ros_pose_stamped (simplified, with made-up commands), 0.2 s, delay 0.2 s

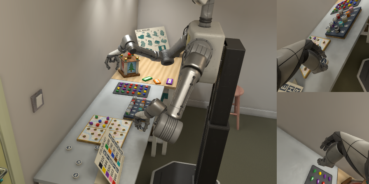R 638 -279 252, 0 0 -100, 100 0 0, 39, tips 14 23 134, 25 78 135, 7 78 136, -11 44 71. L 334 159 73, 0 0 -100, -85 52 0, 23, tips 15 -31 134, 26 -70 135, 7 -70 135, -11 -45 62. Base. Camera 159 1407 990, 14 -87 -47, -98 -19 4
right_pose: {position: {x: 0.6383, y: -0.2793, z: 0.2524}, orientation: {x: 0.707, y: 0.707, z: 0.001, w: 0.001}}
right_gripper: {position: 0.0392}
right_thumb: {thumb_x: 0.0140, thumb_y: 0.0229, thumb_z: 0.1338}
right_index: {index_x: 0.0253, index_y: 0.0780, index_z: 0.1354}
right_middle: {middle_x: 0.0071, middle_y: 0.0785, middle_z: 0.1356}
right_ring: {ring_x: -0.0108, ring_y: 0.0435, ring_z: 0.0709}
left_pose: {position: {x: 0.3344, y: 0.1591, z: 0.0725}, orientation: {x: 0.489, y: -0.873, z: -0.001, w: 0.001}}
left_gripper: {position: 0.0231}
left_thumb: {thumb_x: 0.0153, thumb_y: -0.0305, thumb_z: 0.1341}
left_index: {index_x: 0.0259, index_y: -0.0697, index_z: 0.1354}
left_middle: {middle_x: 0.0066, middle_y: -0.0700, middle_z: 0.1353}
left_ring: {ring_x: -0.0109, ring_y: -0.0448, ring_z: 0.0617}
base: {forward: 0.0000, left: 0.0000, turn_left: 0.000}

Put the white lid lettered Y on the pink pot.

right_pose: {position: {x: 0.6387, y: -0.2799, z: 0.2518}, orientation: {x: 0.707, y: 0.707, z: 0.001, w: 0.001}}
right_gripper: {position: 0.0394}
right_thumb: {thumb_x: 0.0137, thumb_y: 0.0226, thumb_z: 0.1339}
right_index: {index_x: 0.0254, index_y: 0.0780, index_z: 0.1354}
right_middle: {middle_x: 0.0070, middle_y: 0.0790, middle_z: 0.1355}
right_ring: {ring_x: -0.0108, ring_y: 0.0435, ring_z: 0.0710}
left_pose: {position: {x: 0.3477, y: 0.0582, z: 0.0892}, orientation: {x: 0.448, y: -0.894, z: -0.002, w: 0.002}}
left_gripper: {position: 0.0084}
left_thumb: {thumb_x: 0.0153, thumb_y: -0.0471, thumb_z: 0.1292}
left_index: {index_x: 0.0246, index_y: -0.0625, index_z: 0.1335}
left_middle: {middle_x: 0.0062, middle_y: -0.0618, middle_z: 0.1323}
left_ring: {ring_x: -0.0109, ring_y: -0.0470, ring_z: 0.0604}
